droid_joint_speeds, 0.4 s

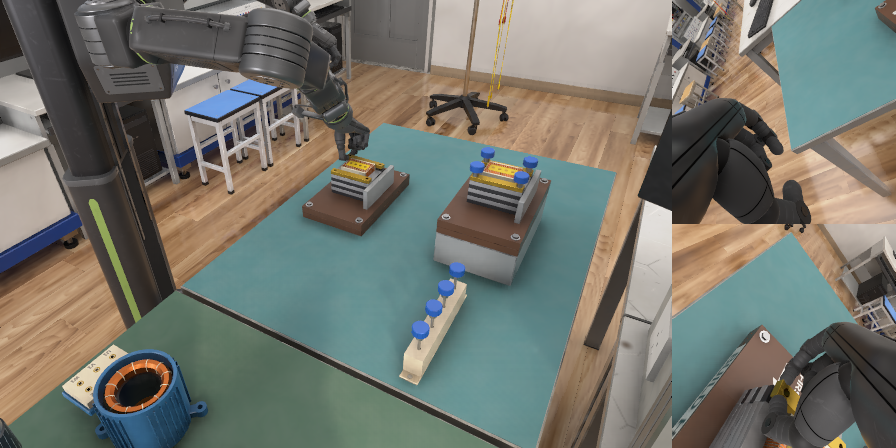R joints 94 36 -124 111 48 -38 46, 476 -79 81, 4 -17 -99, 63 77 -11, 4, tips 15 27 91, 16 50 92, 5 38 53, -9 36 47, -18 35 43. L joints 105 82 -119 125 65 -44 31, 453 289 181, 0 0 -100, -93 38 0, 16, tips 14 -20 90, 14 -59 92, 5 -36 62, -8 -34 55, -18 -33 50. Torso joints 741. Base. Camera 354 -1074 617, 7 81 -58, 99 -11 -3

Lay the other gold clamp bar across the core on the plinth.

[-0.03, 0.02, 0.00, 0.00, -0.03, 0.00, 0.02, 1.00, 0.000, 0.000, 0.000, 0.000, 0.000, 0.000, 0.000, 0.000, 0.000, 0.000, 0.000, 0.000, 0.000, 0.000, 0.000, 0.00, 0.00, 0.00, 0.00, 0.00, 0.00, 0.00, 0.81, 0.000, 0.000, 0.000, 0.000, 0.000, 0.000, 0.000, 0.000, 0.000, 0.000, 0.000, 0.000, 0.000, 0.000, 0.000, 0.000, 0.000, 0.000, 0.000]
